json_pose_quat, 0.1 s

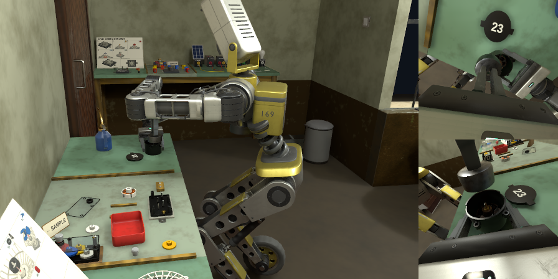R 429 -64 20, -44 83 -34, 89 46 0, 72. L 407 -31 109, 1 0 -100, 65 -76 1, 11. Base. Camera -141 1351 627, 20 -91 -35, -97 -23 2
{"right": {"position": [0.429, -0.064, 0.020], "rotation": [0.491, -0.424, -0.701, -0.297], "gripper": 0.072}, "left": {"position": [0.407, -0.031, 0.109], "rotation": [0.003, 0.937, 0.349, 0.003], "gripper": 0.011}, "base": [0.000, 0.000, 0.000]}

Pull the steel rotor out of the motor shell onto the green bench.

{"right": {"position": [0.428, -0.064, 0.019], "rotation": [0.491, -0.423, -0.702, -0.296], "gripper": 0.059}, "left": {"position": [0.382, 0.004, 0.093], "rotation": [0.001, 0.937, 0.349, 0.000], "gripper": 0.000}}
